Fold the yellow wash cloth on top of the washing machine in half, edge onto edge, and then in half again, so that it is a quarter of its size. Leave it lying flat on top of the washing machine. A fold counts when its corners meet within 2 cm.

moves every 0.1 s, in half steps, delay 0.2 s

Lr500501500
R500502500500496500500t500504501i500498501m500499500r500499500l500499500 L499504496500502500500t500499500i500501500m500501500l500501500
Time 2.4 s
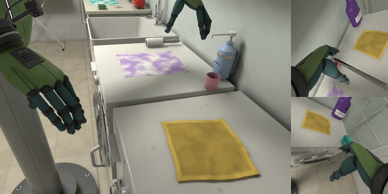C536 R459566325501600500593499463096t515488623i521606624m504606625r487607622l472604602e371550287 L534548409500600500407500537096t515512623i521394624m504394625r487393622l472396602e488530495

R502504502498490498500t500508502i500496501m500498500r500496500l500497502 L499510490500506500500
R502506504498478498500t500499500i500499500m500499500 L499520478500510500500t500497501i500503501m500503500r500504500l500502501
R505510507496466497500t500501500i500498500r500499500l500501500 L500530468500516500500t500496501i500503501m500501500r500501500l500499500
R507512507495460495500t500502500i500496500m500495500r500496500l500498501 L499536458498520498500t500494501i500506501m500505500r500505500l500502502
R505514509493454495500r500496500l500497502 L496540456498522498500m500505500r500505500
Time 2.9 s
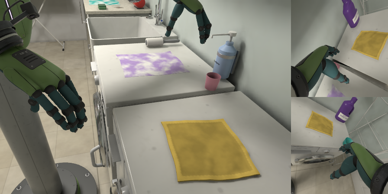C536 R459567326502600498597498474096t515492624i521603625m504605625r488603622l472602604e369550286 L534551405500600500409500542096t515510624i521396625m504396625r488396622l472397603e488532494

R505514507493450495500t500506500i500494500m500495500r500495500l500496502 L496540456498522498500t500495500i500505500m500505500l500507504
R507514507493448495500m500495500r500495500l500496502 L498540454500522500500t500496500i500504500m500505500r500505500l500502501
R507514507493448495500t500505500i500494500m500495500r500495500 L498540454500522500500t500495500i500504500m500505500r500505500l500505502
R505514509493446493500t500504500m500495500r500495500 L498542454498524498500t500495500i500504500m500505500r500505500
R505514507493446493500t500506500i500494500m500495500r500495500l500496502 L496542456498524498500t500495500i500504500m500505500r500505500l501506503
